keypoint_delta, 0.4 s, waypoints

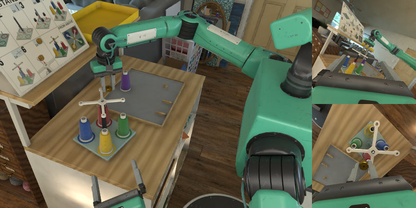R -151 614 825, 1 100 1, -89 1 -45, 27. L -76 616 426, -31 -20 93, 90 -36 23, 110. Base. Camera 865, 4 64 77, 100 -7 0

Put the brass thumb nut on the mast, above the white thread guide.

R482493460471500494526500508 L500500500501500500500500500 B500500500
